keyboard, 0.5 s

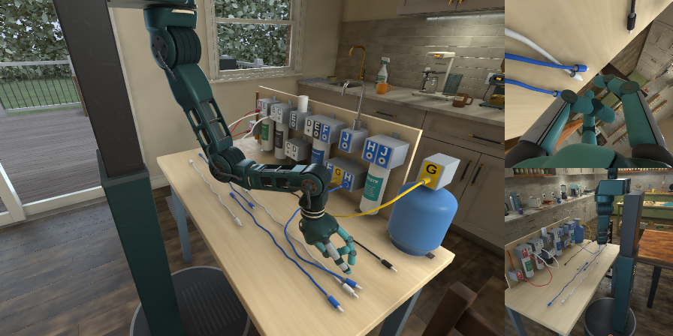R 238 516 449, 57 72 -39, 60 -69 -40, 27, tips 0 29 107, 15 9 153, -16 9 153. Base. Camera 579, 0 46 89, 100 0 0

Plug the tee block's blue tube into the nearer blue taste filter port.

> d11 f32 w1 i2 j3
